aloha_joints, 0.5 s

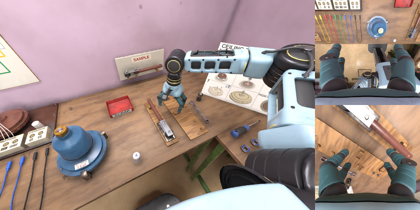R joints 113 59 -116 108 99 -81 9, 458 -263 90, 0 -1 -100, 80 60 -1, 82, tips 18 -49 131, 19 50 132, -19 50 131, -19 -50 132. L joints 160 31 -129 70 -39 115 -60, 412 240 459, 0 0 -100, 0 -100 0, 112, tips 19 66 131, 19 -66 131, -19 -66 131, -19 66 131. Torso joints 615. Base. Head -25 47. Camera 125 -34 515, 62 -29 -73, -42 -91 0
[2.796, 0.534, -2.254, 1.214, -0.676, 2.015, -1.052, 1.00, 0.019, 0.066, 0.131, 0.019, -0.066, 0.131, -0.019, -0.066, 0.131, -0.019, 0.066, 0.131, 1.977, 1.023, -2.032, 1.885, 1.726, -1.410, 0.154, 0.74, 0.018, -0.049, 0.131, 0.019, 0.050, 0.132, -0.019, 0.050, 0.131, -0.019, -0.050, 0.132, 0.615, 0.000, 0.000, 0.000, -0.436, 0.821]

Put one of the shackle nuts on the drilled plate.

[2.797, 0.535, -2.255, 1.216, -0.676, 2.014, -1.051, 1.00, 0.019, 0.066, 0.131, 0.019, -0.066, 0.131, -0.019, -0.066, 0.131, -0.019, 0.066, 0.131, 1.890, 0.954, -2.088, 1.558, 1.729, -1.367, 0.825, 0.32, 0.019, -0.025, 0.109, 0.019, 0.026, 0.110, -0.019, 0.026, 0.111, -0.019, -0.026, 0.111, 0.616, 0.000, 0.000, 0.000, -0.436, 0.820]
